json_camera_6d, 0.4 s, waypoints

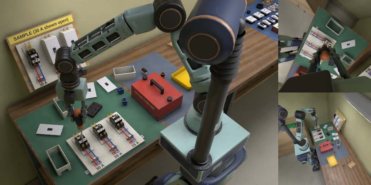R -233 93 1157, 0 70 72, -100 -7 6, 32. Base. Camera 1920, 1 -70 -71
{"arm": {"position": [-0.233, 0.093, 1.157], "rotation": [-0.090, 0.713, -0.695, -0.996, -0.067, 0.060], "gripper": 0.032}, "base": [0.000, 0.000, 0.000]}

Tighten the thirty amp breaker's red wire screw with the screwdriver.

{"arm": {"position": [-0.240, 0.094, 1.156], "rotation": [0.724, 0.495, -0.481, -0.690, 0.514, -0.510], "gripper": 0.000}, "base": [0.000, 0.000, 0.000]}
